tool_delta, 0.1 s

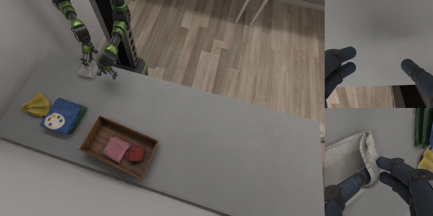R -559 958 695, -27 71 -65, -27 -71 -65, 2, tips 0 -13 147, 12 5 147, -12 7 147. L -379 960 605, 0 100 0, -91 0 42, 60, tips 0 39 146, 12 -38 147, -12 -38 147. Base. Camera 1835, 1 94 34, 100 -1 0

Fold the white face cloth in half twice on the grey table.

R499487496496501500498t500515494i500489495m500489495 L500500500500500500501t500500500i500500501m500500500 B500500500
